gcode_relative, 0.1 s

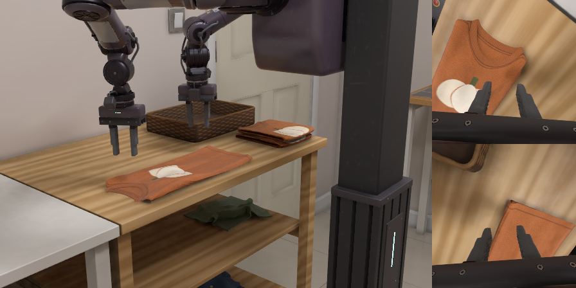R 537 -145 917, -3 0 -100, -88 -47 3, 39. L 492 184 916, -3 0 -100, 89 46 -2, 39. Base. Camera -588 1053 1341, 63 -72 -29, -75 -66 -1

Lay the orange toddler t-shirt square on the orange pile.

T1 G91 G1 X-0.3 Y6.5 Z1.3 A0.2 B-0.1 C3.0 S44.5
T2 G91 G1 X-7.4 Y-4.5 Z0.1 A-0.2 B0.0 C3.0 S44.5
